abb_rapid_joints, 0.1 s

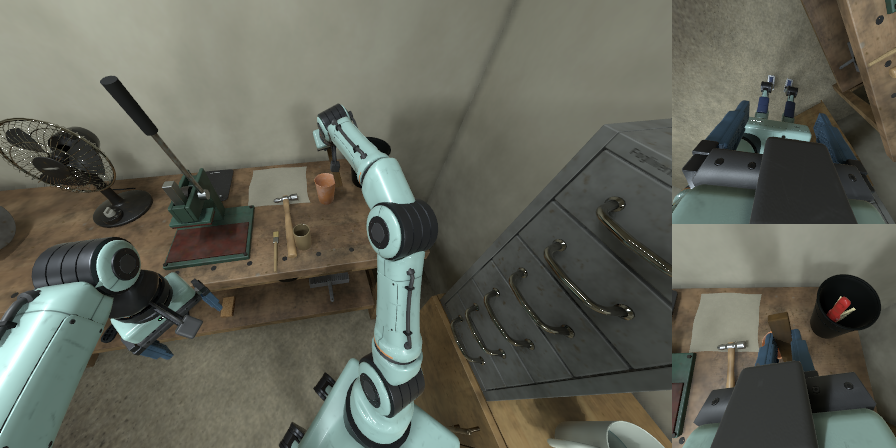R joints 23 7 -4 65 -31 46 12, 413 -593 288, 50 -55 -67, -63 -76 16, 23. L joints -44 16 0 82 -20 91 44, 297 -1 233, 0 0 -100, 0 -100 0, 94. Torso joints 286. Camera 1 -62 684, 38 -52 -77, -81 -59 0
T_ROB_R: MoveAbsJ [23.0,7.2,-4.2,64.9,-30.9,46.0,12.0], vmax, fine, tool0;
T_ROB_R: g_MoveTo 22.7;
T_ROB_L: MoveAbsJ [-44.3,15.9,-0.4,81.6,-20.0,90.5,43.8], vmax, fine, tool0;
T_ROB_L: g_MoveTo 94.0;
Set_torso [285.8];

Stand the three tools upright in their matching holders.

T_ROB_R: MoveAbsJ [20.0,9.9,-7.0,64.1,-40.4,39.1,29.7], vmax, fine, tool0;
T_ROB_R: g_MoveTo 0.0;
